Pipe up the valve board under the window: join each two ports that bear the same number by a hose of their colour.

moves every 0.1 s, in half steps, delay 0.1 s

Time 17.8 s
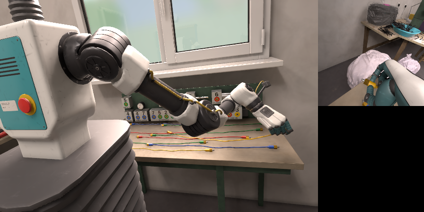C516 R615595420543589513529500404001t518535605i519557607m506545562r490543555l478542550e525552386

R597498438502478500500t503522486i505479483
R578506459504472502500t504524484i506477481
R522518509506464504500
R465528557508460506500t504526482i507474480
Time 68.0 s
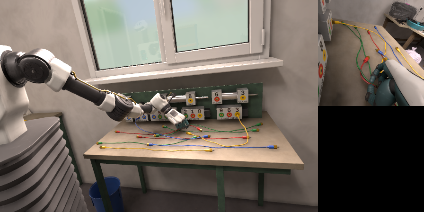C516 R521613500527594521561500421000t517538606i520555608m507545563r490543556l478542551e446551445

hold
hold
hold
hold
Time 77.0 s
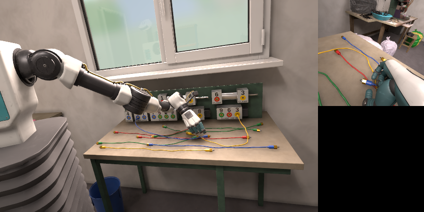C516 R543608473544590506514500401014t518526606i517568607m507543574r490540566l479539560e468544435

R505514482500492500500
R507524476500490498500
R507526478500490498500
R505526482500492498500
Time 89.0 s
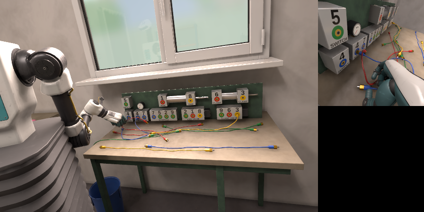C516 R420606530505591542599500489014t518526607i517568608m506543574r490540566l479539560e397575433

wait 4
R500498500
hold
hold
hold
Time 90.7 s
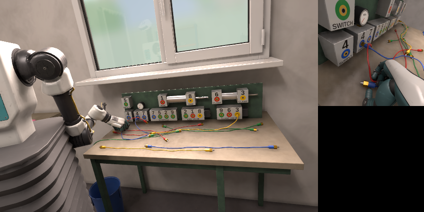C516 R421617532502592539600500496014t518526607i517568608m506543574r490540566l479539560e400575434

hold
hold
Rt499503500i500495500
hold
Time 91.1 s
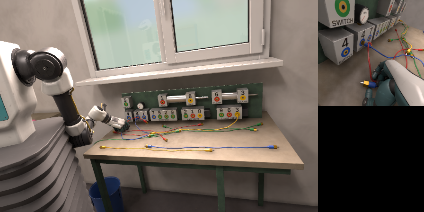C516 R421617532502592539600500496014t518527606i517568608m506543574r490540566l479539560e400575434

Rt500504500i501495500
Rt500503500i501495500
Ri501495500
Rt499502500i500495500
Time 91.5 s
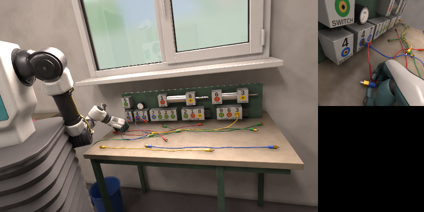C516 R421617532502592539600500496008t518530606i518562608m506543574r490540566l479539560e400575434

Rt499503500i500495500
Ri500495500
Rt500499500i500499500
Rt501508496i502491495m500500499r500500499l500500499
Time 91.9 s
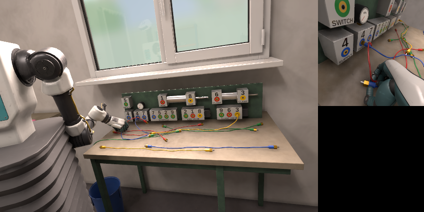C516 R421617532502592539600500496003t517532607i518558609m506543574r490540566l479539560e400575434

Rt502517491i504484489m500500497r500500497l500500497
Rt503523486i505479484
Rt502519489i504483488m501500497r500500497l501500497
Rt502515493i503487493m500500497r500500497l501501498
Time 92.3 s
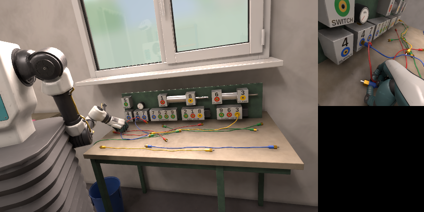C516 R421618532502592539600500496001t518534606i519556607m506543571r490540563l479539557e400575434

Rt501510495i502490495m500500497l501501498
Rm500500497r500500497l500500498
Rt501511495m500500497l500500498
Rm500500497r500501497l500500498
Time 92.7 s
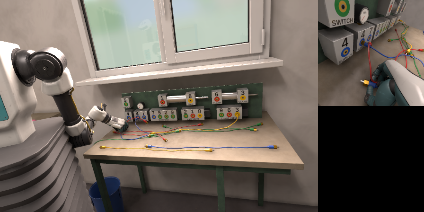C516 R421617532502592539600500496001t518534606i519556608m506543568r490540561l479540555e400575434

Rt501512494i502488494m500500497l500501498
R498490500t501514492i502486492r500501498
R496480498500498498500m500501498r500501499l500501499
R498464500500500500500t501515492r500501499l500501499
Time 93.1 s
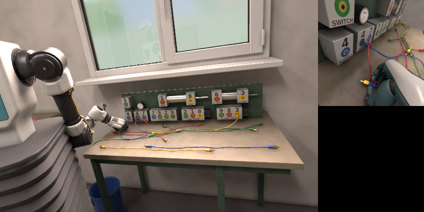C516 R421617532502592539600500496001t518534606i519556608m506543564r490541557l478541552e400575434

R504454502500502504500m500501499
R513452515503510520500
R519458529506518536500r499501499
R518468537506524548500t503516491i502485490
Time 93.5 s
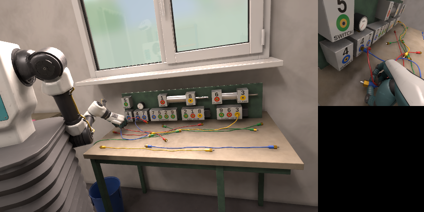C516 R421611533501592539600501495001t517534606i520556608m506545563r490542556l478542551e401574436

R513482533502524552500
R509494520498520546500
R508500508495516534500t502519488i504482488
R504502498495510518500
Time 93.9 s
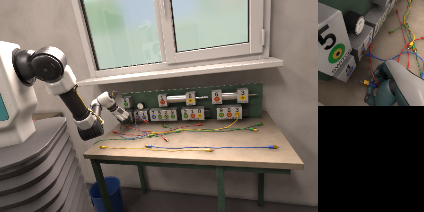C516 R424607540476587544591536479001t518534606i519556608m506545563r490543556l478542551e411571444

Rt502515492i503486492m500501499r500501499l500500499
hold
hold
R502496506500502500500
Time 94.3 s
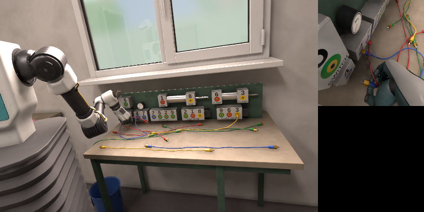C516 R424607540471586543587542474002t518534606i519556608m506545562r490543555l478542550e414570446

R505496514500508500500
R507494520502510500500
R505494520502512498500
R505494518502512498500
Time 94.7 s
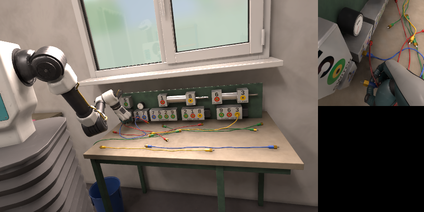C516 R425607542472585544586543472002t518534606i519556608m506546562r490543555l478542550e413568449

R503496518502510498500
R503496516502506500500
R503496514
R503496512
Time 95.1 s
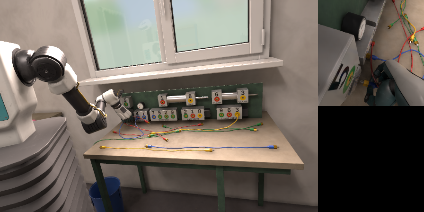C516 R426607546476585547584542466002t518534606i519556608m506546562r490543555l478542550e412566452

R503496512
hold
Rt502516491i503484490m500499501r500500501l501500501
R500494502t503519489i504482488
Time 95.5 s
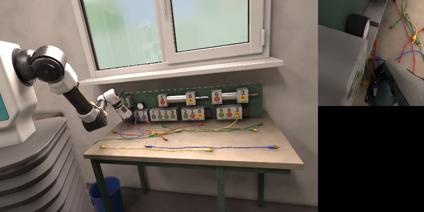C516 R427607548476585547584542466002t517534606i519556608m506546562r490543555l478542550e412565454

Rt503522486i504479485
Rt504524484i505477483
R500492506500504500500t505528480i506474479
R500490510496510500500t505529479i506474478
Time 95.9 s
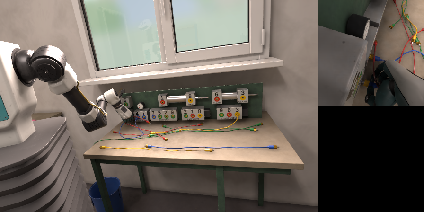C516 R427607548476585547584543466001t517534606i519556608m506545563r490543556l478542551e412565454

R501488516494514502500
R503488518494514502500
R505488520496512502500i507473478
R505488520496512502500
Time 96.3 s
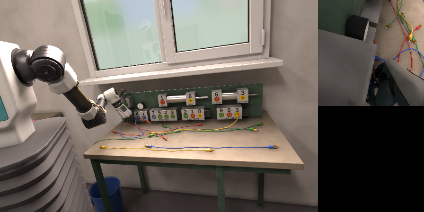C516 R427607550479587545580542458000t514536606i519556608m506545563r490543556l478542551e411562459

R505488520496510500500
R505488522498510500500
R503488522500508500500
R503488524
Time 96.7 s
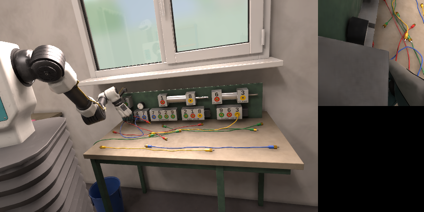C516 R428606551482588543577540450000t511537605i518557608m506545563r490543556l478542551e409559463

R503488524500502500500
R505488526
R503488522
Rt512526480i507471476
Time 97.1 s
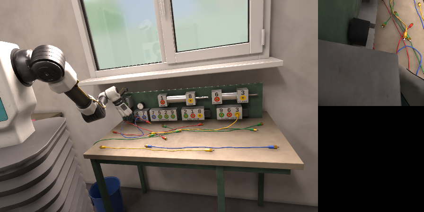C516 R429606552482589543575540448000t509538605i518558608m506545563r490543556l478542551e409557465

hold
hold
R503490514508492498500
R504490510510486498500
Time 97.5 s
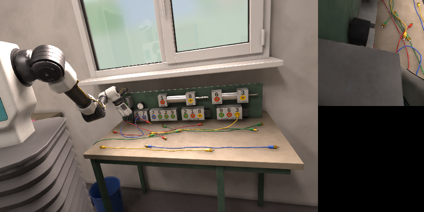C516 R428606552482589542575540447000t509538605i518558608m506545563r490543556l478542551e409557465

R504492506512482499500
R502492502512482499500
R502494500512480497500
R502494498512482497500
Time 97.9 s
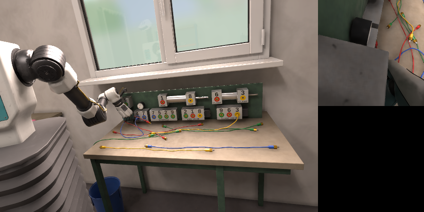C516 R428606552479586547580543458000t511538605i518558608m506545563r490543556l478542551e411561460

R502494498508486498500
hold
hold
R500494496
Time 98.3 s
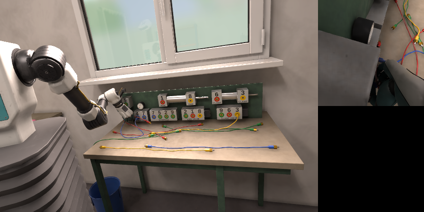C516 R428606551476584548583543466000t512537606i519558608m506545563r490543556l478542551e412564457

R500496492500498500500
hold
hold
R498496496
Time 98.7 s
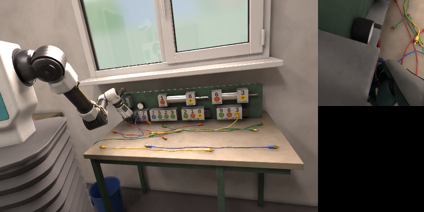C516 R428606551476584548584543466000t513537606i519558608m506545563r490543556l478542551e412564456

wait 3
Ri507472478
Rt507522485i505476483m500500502r500499501l500499501
Rt505507496i501492494m500499506r500498503l500500503
Rt504491500i499508499m500498508r500496506l501498507
R498496498t503487501i498513499m500499505r500498508l501498505
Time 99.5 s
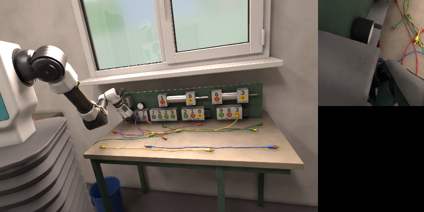C516 R428606551476585548584543466000t513537606i518557608m506544565r490542557l478541552e412564456

Rt503487502i498514500m500500503l500499503
Rt501493500i499507500m500501505l500500502
Rt501499499i500501500m500501506r500500502
Rt500501499r500500501
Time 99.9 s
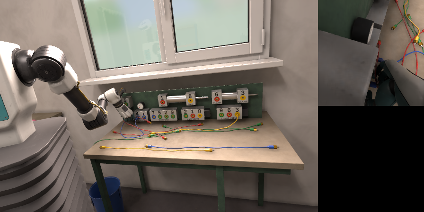C516 R428606551476584548584543466019t517523607i517571607m506543571r490540565l478540558e412564456

R500498498m500501504l501500501
R500498498i500499500m500501504
R500494494
R503488486
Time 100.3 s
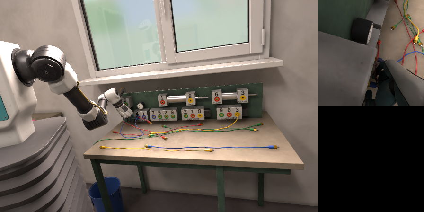C516 R428606551476584548584543466018t517524606i517570607m506543575r490540566l479540559e412564456

R503482478m499501501
R503476474
R503472474m500500498
R503472474
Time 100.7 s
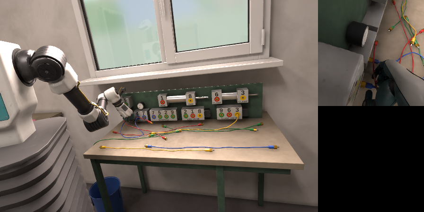C516 R429603548476584548584543466018t517524606i517570607m506544577r490540566l479540559e414566453

R501476478m500499498
R501482482
R501488488
hold
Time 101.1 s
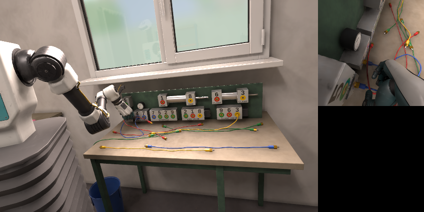C516 R429600544476584548584543466017t517524606i517570607m506544575r490540566l479540559e416567450

hold
hold
R494500490500484496500t500502500i500499500
R491502480500468494500t500508498i501493498m500500498r500501498l500500499
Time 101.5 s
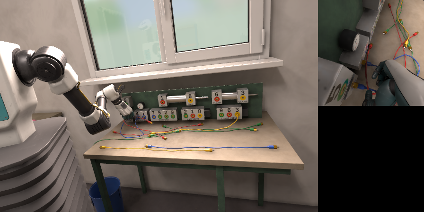C516 R430599543475584548584543467017t517524606i517569607m506543574r490540566l479540559e417567450

R485502467502450490500t500504499i501496499m500500499r500500499l500499500
R482498463507440488500t501509497i502491497m500500497r500500497l500500498
R478496463509434486500t500497501i499502501m500500501r500500501l500500501
R474492463509434486500i499504502
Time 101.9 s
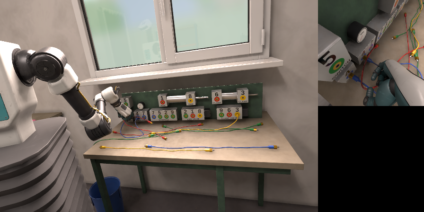C516 R427600538468585541592538493008t517530605i518564606m506543573r490540565l479539559e419571442

R468494465511434486500
R464498462511434488500
R460502462513434489500
R456504460515432489500
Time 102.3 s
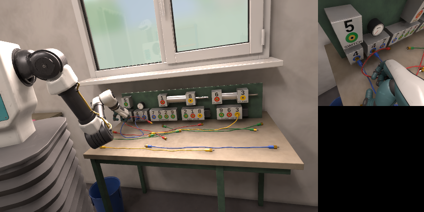C516 R420600530459587528587528542014t517527606i517568608m506543574r490540566l479539560e424574429

R454512458517434487500
R454518454517434487500
R456522450519436487500
R458524448521438487500
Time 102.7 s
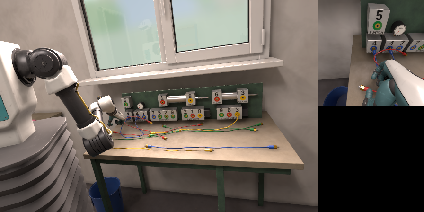C516 R411603521456588518561515578014t517526606i517568608m506543574r490540566l479539560e427575416

R466522454519450489500
R476516465514462493500
R487506479508480496500
R494502492504492498500
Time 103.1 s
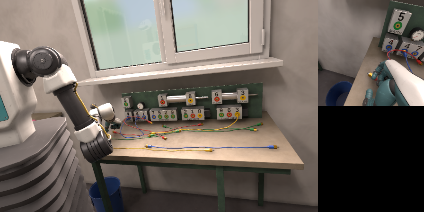C516 R405607513457589514534501594014t517526606i517568608m506543574r490540566l479539560e430574404

hold
R498498500
hold
B500499500
B498495500
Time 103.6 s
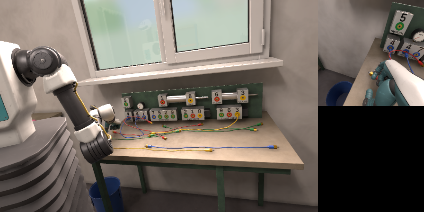C516 R405607512457589515532500595014t517526606i517568608m506543574r490540566l479539560e430574402

B494490500
B491485500
B488480500
B486475500
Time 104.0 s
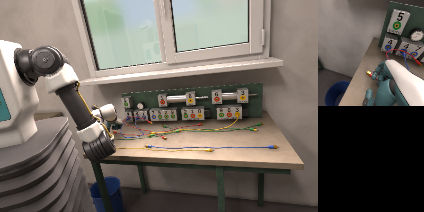C516 R408607512457589514533500595014t517526606i517568608m506543574r490540566l479539560e435574401

B484471500
B482467500
B480464501
B478462501
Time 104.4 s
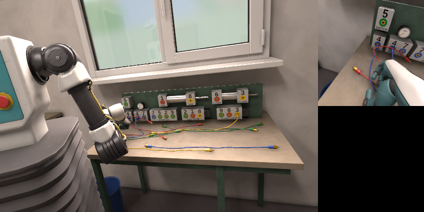C516 R422607507457589514533500595014t517526606i517568608m506543574r490540566l479539560e448574398

B478461500
B477460500
B477460500
B477459500
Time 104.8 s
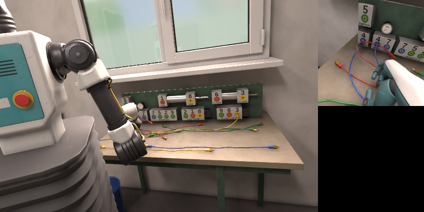C516 R440607502457589514532500595014t517526606i517568608m506543574r490540566l479539560e465574393

B478461500
B479462500
B480465500
B482468500
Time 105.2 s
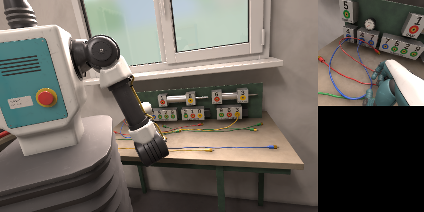C516 R459607497457589514532500595014t517526606i517568608m506543574r490540566l479539560e484574387

B484472501
B486476501
B489481500
B492485500
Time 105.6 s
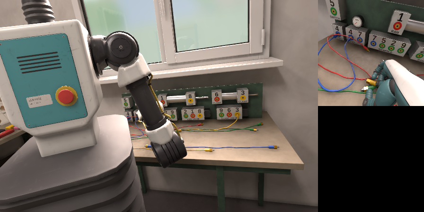C516 R471607493457589514532500595014t517526606i517568608m506543574r490540566l479539560e497574383

B495490500
hold
hold
hold
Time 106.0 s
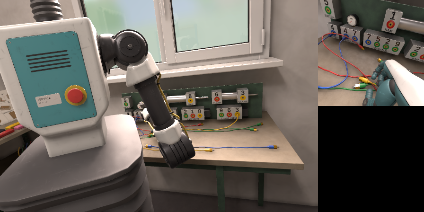C516 R477607492457589514532500595014t517526606i517568608m506543574r490540566l479539560e502574382

R508500502500494496500t500502500i500498499
R522504505498486492500t501509497i502491496m500500498r500500498l500500498
R534508505497478488500t500504499i500496499m500501500r500500499l500500499
R538510508497474486500t501511496i502490496m500500498r500500498l500500498
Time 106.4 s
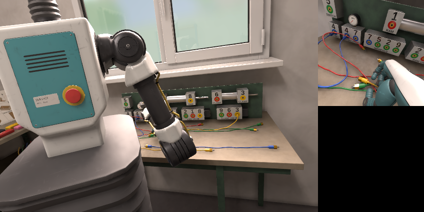C516 R477607492458590513530500595012t517527606i517566607m506543574r490540566l479539560e505573383

R534512507499476488500t500499501i500499501m500500501r500500501l501500501
R526516507498480490500t500496502i499504502m500500502
R514520503498488494500
R504520500
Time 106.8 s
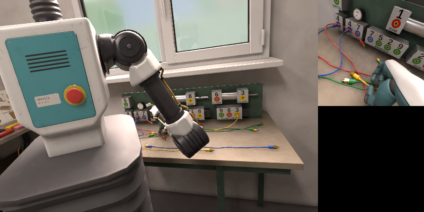C516 R485610493464593506514500599002t518534604i519559605m506543573r490540565l479539559e515569387

R498518500
R498512500
hold
hold
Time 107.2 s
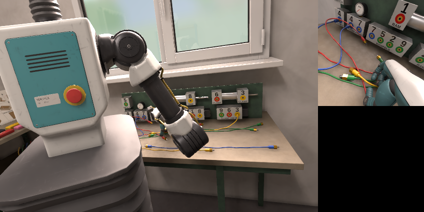C516 R486615493466594504511500599009t518530606i518565607m506543575r490540566l479539559e514570388

hold
Rt500505500i501496500
hold
Ri500495500
Ri500496500
